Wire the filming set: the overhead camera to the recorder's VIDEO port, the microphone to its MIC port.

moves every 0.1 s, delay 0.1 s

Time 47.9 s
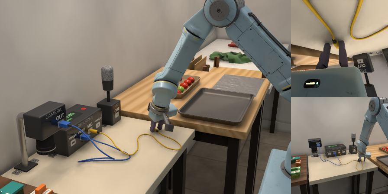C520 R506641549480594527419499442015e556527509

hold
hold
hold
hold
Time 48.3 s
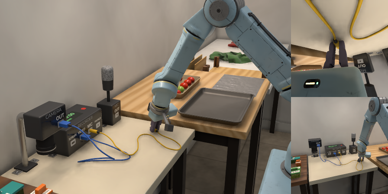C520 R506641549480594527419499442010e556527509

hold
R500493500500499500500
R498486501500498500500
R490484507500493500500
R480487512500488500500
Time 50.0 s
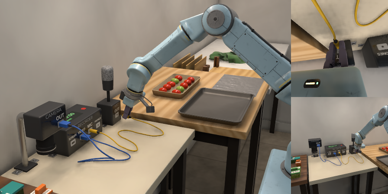C520 R480634563469594514456499410010e559540534

hold
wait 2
R498500501500499500500
R496500501
R495500502500499500500
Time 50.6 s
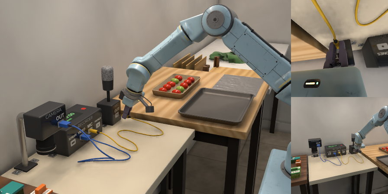C520 R479634564469594514456499410010e559541534

R495499502
R495500503
R495500503
R494500503
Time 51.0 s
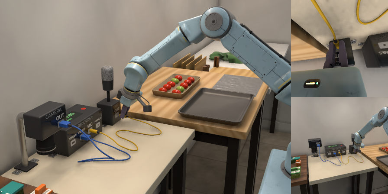C520 R476634565469594514457499410010e558543535

R494500503
R493500504
R492500504
R491500505
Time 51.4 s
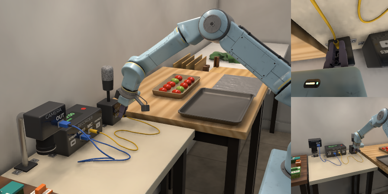C520 R475634565470594513457499410010e556545535

R490501505501499501500
R492501504
R491501505
hold
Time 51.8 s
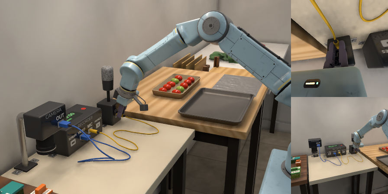C520 R474634566471595513457499410010e555546535

hold
R495500502
R499500501
R501500500
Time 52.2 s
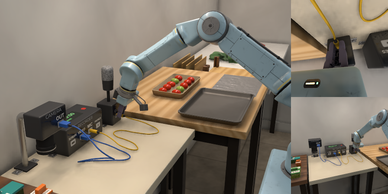C520 R474634566470594513457499410010e556545535

R502500499
hold
hold
R501500499500500500514
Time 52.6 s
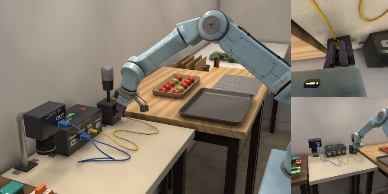C520 R474634566469594514457499410010e556545535

R499500499
hold
hold
hold
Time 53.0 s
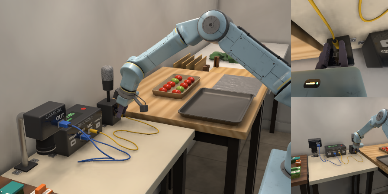C520 R474634566469594514457499410024e556545535

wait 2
R501493499
R504484497500500500507
R511472493
R518464490500500500517e522471493
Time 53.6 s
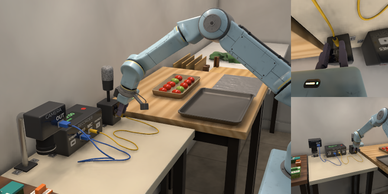C520 R475629565469594514457499410030e559539533

R524465488
R527470488500500500511
R523478489
R517485492
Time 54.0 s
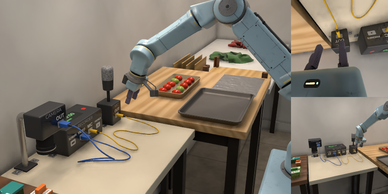C520 R484616560468594514457500410049e568529530

R510491496
R505494498
hold
hold
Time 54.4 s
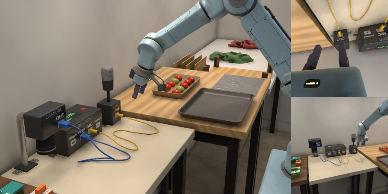C520 R490611558469594514457499410049e573524527

R500500500
hold
hold
hold
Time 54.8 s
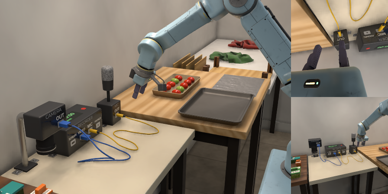C520 R490611558469594514457499410049e573524527

hold
hold
hold
hold
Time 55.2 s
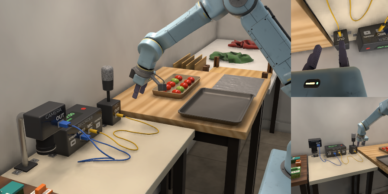C520 R490611558469594514457499410049e573524527

done
